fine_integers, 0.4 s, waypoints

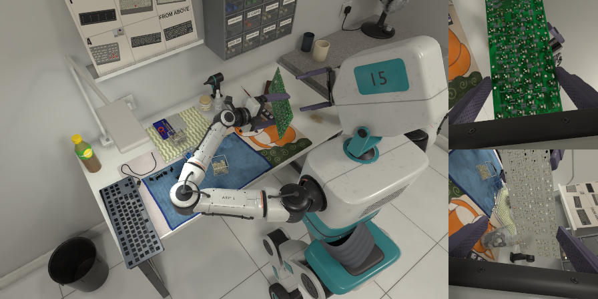R 467 -109 226, 33 93 -19, 46 1 89, 128. L 414 37 244, 6 -96 -28, -3 -29 96, 119. Base. Camera -220 591 1021, 56 -28 -78, -46 -89 -1
46653,-10926,22607,-9117,-21868,-19586,12800,41411,3717,24371,18599,160,771,11884,0,0,0

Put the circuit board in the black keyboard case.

46115,-7722,25135,-7100,-21218,-21768,12800,40895,2159,27462,17120,3399,-321,10474,4,0,-1
